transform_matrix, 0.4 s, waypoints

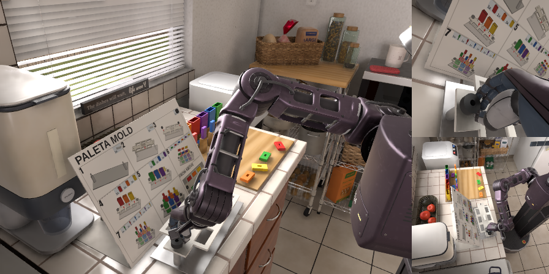R 476 60 77, -1 1 -100, 75 -66 -1, 5, tips 8 37 102, 19 57 104, 5 51 102, -8 34 53, -17 33 48. Base. Camera 292 556 643, 23 -85 -48, -96 -28 3
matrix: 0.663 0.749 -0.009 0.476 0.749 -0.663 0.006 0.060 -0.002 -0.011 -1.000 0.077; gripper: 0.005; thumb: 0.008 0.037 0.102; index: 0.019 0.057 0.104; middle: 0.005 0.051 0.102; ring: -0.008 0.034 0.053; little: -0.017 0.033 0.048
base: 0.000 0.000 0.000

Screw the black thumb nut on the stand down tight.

matrix: 0.713 0.701 -0.005 0.478 0.701 -0.713 -0.001 0.061 -0.004 -0.003 -1.000 0.078; gripper: 0.033; thumb: 0.013 0.014 0.104; index: 0.019 0.061 0.105; middle: 0.005 0.062 0.106; ring: -0.008 0.034 0.055; little: -0.017 0.033 0.049
